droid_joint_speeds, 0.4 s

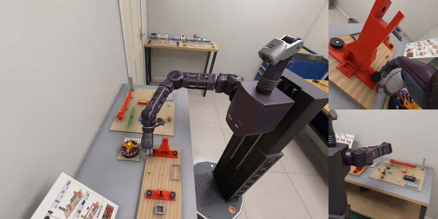R joints 86 31 -108 81 115 -38 -43, 533 -29 895, 0 0 -100, 21 98 0, 27, tips 13 19 104, 20 60 106, 5 58 105, -8 33 56, -17 33 50. Torso joints 685. Base. Camera 575 438 1614, -17 -73 -66, -98 19 4

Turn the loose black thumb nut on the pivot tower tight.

[0.11, 0.03, -0.21, 0.31, -0.15, 0.23, 0.29, 0.66, 0.000, 0.000, 0.000, 0.000, 0.000, 0.000, -0.001, 0.004, 0.001, 0.000, 0.000, 0.000, 0.000, 0.000, 0.000, 0.010, 0.000, 0.000, 0.000]
